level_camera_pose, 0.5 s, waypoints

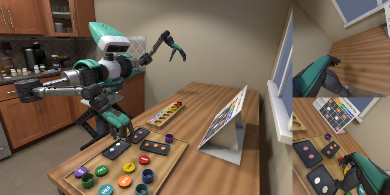R -99 377 553, -1 100 -1, 97 0 -23, 45, tips 15 17 124, 24 77 125, 6 77 125, -10 40 66, -22 39 60. L 258 155 1334, 1 100 0, -100 1 1, 96, tips 15 12 123, 21 -106 124, 4 -106 125, -13 -107 122, -28 -104 102. Base. Camera 464, 0 34 94, 100 0 0
R475594388499600499597500477045t500500500i500500500m500500500r500500500l500500500 L564539583501600500400501501096t500500500i500500500m500500500r500500500l500500500 B500500500

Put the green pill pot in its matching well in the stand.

R450597350500600500597500477045
